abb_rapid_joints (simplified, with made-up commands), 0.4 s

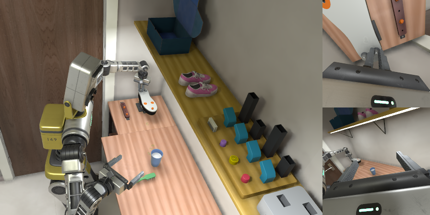R joints 12 54 62 119 -58 88 -13, 299 -360 1301, 68 73 -7, 73 -68 2, 110. L joints 71 75 -77 58 -92 83 -130, 410 609 919, 0 0 -100, -92 38 0, 14. Torso joints 438. Base. Camera 226 -1117 2315, 15 73 -66, 99 -8 14
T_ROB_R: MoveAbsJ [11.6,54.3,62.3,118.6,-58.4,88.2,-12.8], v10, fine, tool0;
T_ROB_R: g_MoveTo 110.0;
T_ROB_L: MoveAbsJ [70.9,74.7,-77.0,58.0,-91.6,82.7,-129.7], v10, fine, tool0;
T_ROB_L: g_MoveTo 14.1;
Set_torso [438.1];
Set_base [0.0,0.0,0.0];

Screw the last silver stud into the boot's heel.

T_ROB_L: MoveAbsJ [70.6,74.8,-76.5,58.1,-91.6,82.7,-145.2], v10, fine, tool0;
T_ROB_L: g_MoveTo 24.2;
